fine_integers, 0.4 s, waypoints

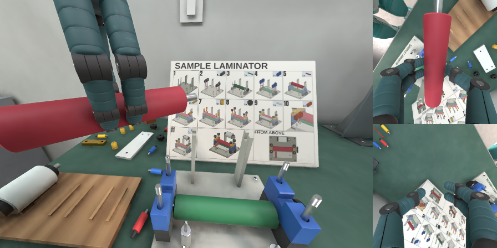R 387 -382 276, 1 0 -100, -71 70 0, 34, tips 0 -26 145, 12 25 147, -12 25 147. L 336 77 222, 0 -1 -100, 82 57 -1, 31, tips 0 24 145, 12 -24 146, -12 -24 146. Base. Head 0 26. Camera 200 0 266, 90 0 -44, 0 -100 0
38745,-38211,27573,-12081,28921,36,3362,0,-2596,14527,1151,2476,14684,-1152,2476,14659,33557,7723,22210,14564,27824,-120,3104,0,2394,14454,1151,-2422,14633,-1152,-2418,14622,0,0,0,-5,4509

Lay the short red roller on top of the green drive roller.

38760,-38167,27588,-12089,28938,18,3356,0,-2617,14518,1152,2488,14708,-1152,2491,14688,33561,7758,22326,14555,27808,-130,1626,0,-646,12944,1152,370,13533,-1152,226,13581,552,4193,-2496,-19,4509
